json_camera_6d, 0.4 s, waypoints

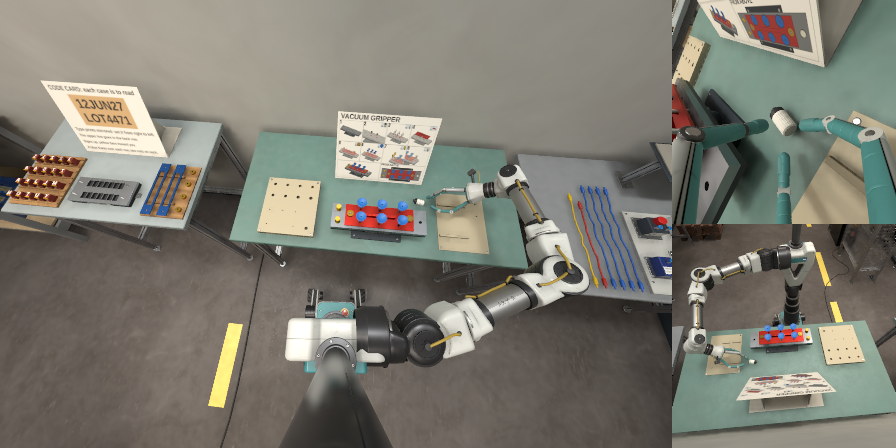R 431 -107 1006, -71 11 70, 68 37 64, 42, tips 0 -28 200, 24 14 199, -24 14 199. Base. Camera 954, -1 -36 -93
{"arm": {"position": [0.431, -0.107, 1.006], "rotation": [0.190, -0.924, 0.333, 0.678, 0.368, 0.636], "gripper": 0.042, "thumb": [0.000, -0.028, 0.200], "index": [0.024, 0.014, 0.199], "middle": [-0.024, 0.014, 0.199]}, "base": [0.000, 0.000, 0.000]}

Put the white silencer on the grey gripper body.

{"arm": {"position": [0.398, -0.101, 1.040], "rotation": [0.217, -0.910, 0.352, 0.670, 0.401, 0.625], "gripper": 0.043, "thumb": [0.000, -0.027, 0.200], "index": [0.024, 0.014, 0.199], "middle": [-0.023, 0.013, 0.199]}, "base": [0.000, 0.000, 0.000]}
